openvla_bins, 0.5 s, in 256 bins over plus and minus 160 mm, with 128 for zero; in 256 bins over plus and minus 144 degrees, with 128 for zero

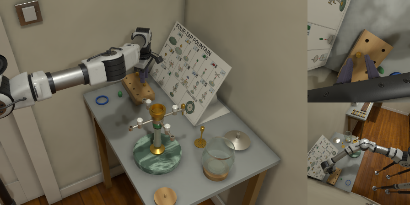R -44 -114 1568, 1 74 67, -36 63 -69, 30. Base. Camera 1063, 0 -74 -67

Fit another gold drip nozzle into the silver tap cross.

128 139 138 128 128 128 69 128 128 128
